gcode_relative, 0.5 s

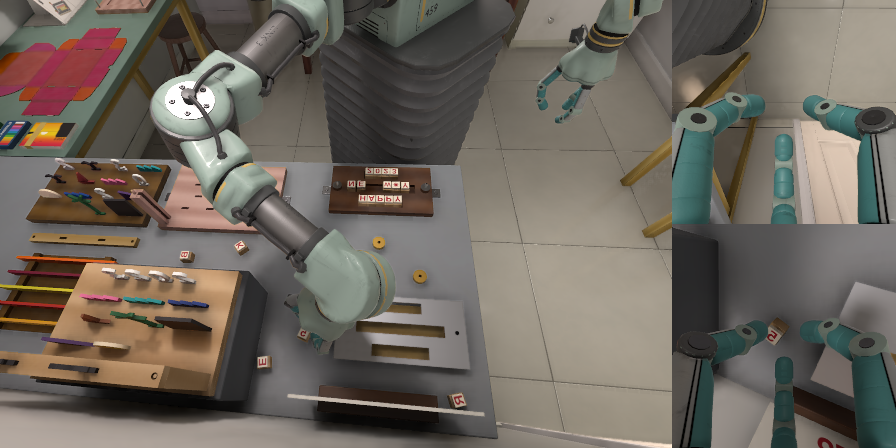R 376 -591 61, -24 -22 -95, 84 44 -31, 33, tips 0 -25 147, 21 12 146, -22 13 146. L 380 119 109, 0 0 -100, 25 97 0, 39, tips 0 27 147, 24 -13 147, -23 -14 147. Base. Camera 524 -612 640, -41 27 -87, 64 77 -7

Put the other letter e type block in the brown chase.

T1 G91 G1 X-1.3 Y-87.7 Z-9.6 A-0.3 B-10.1 C-32.5 S33.6
T2 G91 G1 X0.0 Y0.0 Z0.0 A0.0 B0.0 C0.0 S38.2
